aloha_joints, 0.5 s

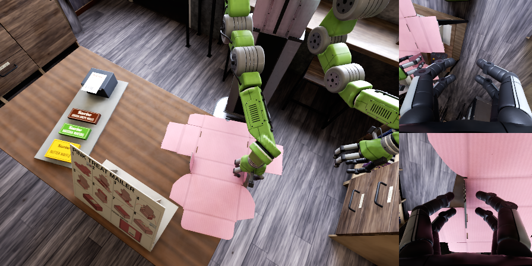R joints -26 31 48 5 31 -101 142, 584 49 42, 0 0 -100, 9 -100 0, 40, tips 18 -28 146, 18 27 147, -18 28 147, -18 -28 146. L joints 32 -8 73 53 96 -165 -36, 482 359 172, 14 -28 -95, 0 96 -28, 39, tips 18 28 147, 18 -27 147, -18 -27 147, -18 28 147. Torso joints 699. Base. Camera 887 -82 880, -44 -12 -89, -31 95 3
[0.565, -0.138, 1.274, 0.926, 1.676, -2.882, -0.628, 0.31, 0.018, 0.028, 0.147, 0.018, -0.027, 0.147, -0.018, -0.027, 0.147, -0.018, 0.028, 0.147, -0.454, 0.543, 0.832, 0.087, 0.545, -1.761, 2.481, 0.31, 0.018, -0.028, 0.146, 0.018, 0.027, 0.147, -0.018, 0.028, 0.147, -0.018, -0.028, 0.146, 0.699, 0.000, 0.000, 0.000]

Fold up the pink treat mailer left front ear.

[0.565, -0.141, 1.290, 0.914, 1.677, -2.883, -0.628, 0.31, 0.018, 0.028, 0.147, 0.018, -0.028, 0.147, -0.018, -0.028, 0.147, -0.018, 0.027, 0.146, -0.456, 0.492, 0.946, 0.209, 0.673, -2.020, 2.611, 0.32, 0.018, -0.029, 0.147, 0.018, 0.028, 0.147, -0.018, 0.028, 0.147, -0.018, -0.028, 0.147, 0.696, 0.000, 0.000, 0.000]
